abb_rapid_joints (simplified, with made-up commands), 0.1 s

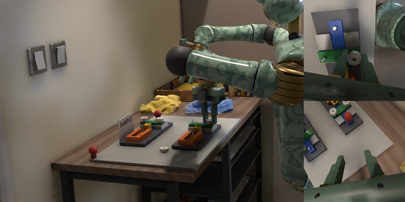R joints 125 61 -106 95 -80 74 -57, 574 -259 1018, 25 52 -82, 91 -42 1, 42. L joints 116 5 -100 101 -105 93 -42, 415 -47 918, -1 -1 -100, -95 30 1, 26. Torso joints 231. Base. Camera -116 1630 1394, 40 -89 -22, -92 -40 -7
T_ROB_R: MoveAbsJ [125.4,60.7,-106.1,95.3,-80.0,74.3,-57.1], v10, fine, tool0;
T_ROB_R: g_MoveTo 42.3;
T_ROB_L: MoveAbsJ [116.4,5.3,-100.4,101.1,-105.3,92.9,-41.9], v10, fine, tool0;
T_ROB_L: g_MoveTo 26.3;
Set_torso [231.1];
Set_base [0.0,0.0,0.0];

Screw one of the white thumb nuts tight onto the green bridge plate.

T_ROB_R: MoveAbsJ [125.5,60.5,-106.1,95.2,-80.0,74.3,-57.0], v10, fine, tool0;
T_ROB_L: MoveAbsJ [118.1,5.2,-102.4,101.3,-103.1,90.7,-69.8], v80, fine, tool0;
T_ROB_L: g_MoveTo 16.5;
Set_base [-0.1,0.0,0.0];
